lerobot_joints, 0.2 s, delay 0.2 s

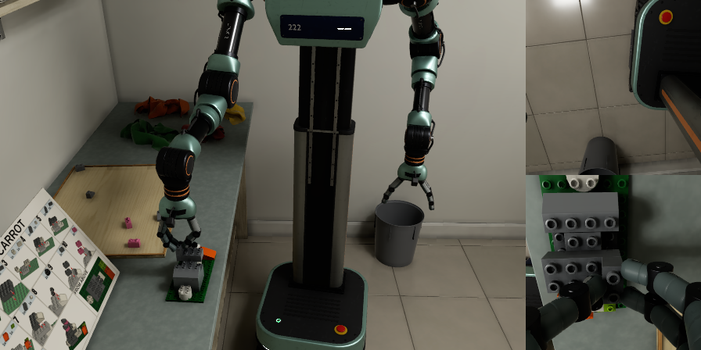R joints 33 4 50 0 -83 78, 575 -291 907, -1 -6 -100, 16 -98 6, 9, tips 0 -14 145, 12 13 146, -12 12 146. L joints -52 13 102 10 -50 93, 66 300 787, 0 0 -100, 0 -100 0, 126, tips 0 75 145, 12 -74 147, -12 -74 147. Torso joints 916. Base. Camera 1544 147 1681, -85 -19 -49, -21 98 -2
{"right_j1.pos": 32.6, "right_j2.pos": 4.1, "right_j3.pos": 50.0, "right_j4.pos": -0.1, "right_j5.pos": -83.0, "right_j6.pos": 78.3, "right_grip.pos": 7, "right_thumb_x.pos": 0.0, "right_thumb_y.pos": -13.7, "right_thumb_z.pos": 144.8, "right_index_x.pos": 11.5, "right_index_y.pos": 13.3, "right_index_z.pos": 146.3, "right_middle_x.pos": -11.5, "right_middle_y.pos": 12.2, "right_middle_z.pos": 146.5, "left_j1.pos": -51.5, "left_j2.pos": 12.7, "left_j3.pos": 101.8, "left_j4.pos": 10.4, "left_j5.pos": -50.2, "left_j6.pos": 93.1, "left_grip.pos": 100, "left_thumb_x.pos": 0.0, "left_thumb_y.pos": 75.1, "left_thumb_z.pos": 145.4, "left_index_x.pos": 11.5, "left_index_y.pos": -74.1, "left_index_z.pos": 146.5, "left_middle_x.pos": -11.5, "left_middle_y.pos": -74.1, "left_middle_z.pos": 146.5, "t1.pos": 915.6, "forward.pos": 0.0, "left.pos": 0.0, "turn_left.pos": 0.0}

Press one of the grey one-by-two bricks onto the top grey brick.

{"right_j1.pos": 32.7, "right_j2.pos": 4.1, "right_j3.pos": 49.8, "right_j4.pos": -0.1, "right_j5.pos": -82.9, "right_j6.pos": 78.3, "right_grip.pos": 17, "right_thumb_x.pos": 0.0, "right_thumb_y.pos": -20.9, "right_thumb_z.pos": 145.2, "right_index_x.pos": 11.5, "right_index_y.pos": 20.3, "right_index_z.pos": 146.6, "right_middle_x.pos": -11.5, "right_middle_y.pos": 20.3, "right_middle_z.pos": 146.9, "left_j1.pos": -51.5, "left_j2.pos": 12.7, "left_j3.pos": 101.7, "left_j4.pos": 10.4, "left_j5.pos": -50.2, "left_j6.pos": 93.1, "left_grip.pos": 100, "left_thumb_x.pos": 0.0, "left_thumb_y.pos": 75.2, "left_thumb_z.pos": 145.4, "left_index_x.pos": 11.5, "left_index_y.pos": -74.1, "left_index_z.pos": 146.5, "left_middle_x.pos": -11.5, "left_middle_y.pos": -74.1, "left_middle_z.pos": 146.5, "t1.pos": 915.6, "forward.pos": -0.2, "left.pos": 0.1, "turn_left.pos": 0.0}
